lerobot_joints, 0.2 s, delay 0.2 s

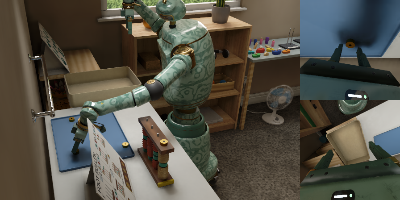R joints 144 30 -82 109 -93 130 -141, 351 -102 411, 1 0 -100, -1 100 0, 110. L joints 90 54 -89 53 113 -63 2, 665 497 39, 39 -8 -92, 19 98 0, 44. Torso joints 226. Base. Camera 522 1743 933, -14 -87 -47, -99 16 1
{"right_j1.pos": 144.5, "right_j2.pos": 30.4, "right_j3.pos": -82.1, "right_j4.pos": 108.9, "right_j5.pos": -93.1, "right_j6.pos": 129.9, "right_j7.pos": -141.0, "right_grip.pos": 100, "left_j1.pos": 89.6, "left_j2.pos": 53.9, "left_j3.pos": -89.5, "left_j4.pos": 52.6, "left_j5.pos": 113.1, "left_j6.pos": -63.0, "left_j7.pos": 2.2, "left_grip.pos": 40, "t1.pos": 226.2, "forward.pos": 0.0, "left.pos": 0.0, "turn_left.pos": 0.0}

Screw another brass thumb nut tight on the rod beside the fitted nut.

{"right_j1.pos": 144.5, "right_j2.pos": 30.4, "right_j3.pos": -82.1, "right_j4.pos": 108.9, "right_j5.pos": -93.1, "right_j6.pos": 129.9, "right_j7.pos": -141.1, "right_grip.pos": 100, "left_j1.pos": 87.4, "left_j2.pos": 52.9, "left_j3.pos": -88.7, "left_j4.pos": 50.8, "left_j5.pos": 113.2, "left_j6.pos": -60.7, "left_j7.pos": 0.1, "left_grip.pos": 40, "t1.pos": 226.2, "forward.pos": -0.1, "left.pos": -0.1, "turn_left.pos": 0.0}
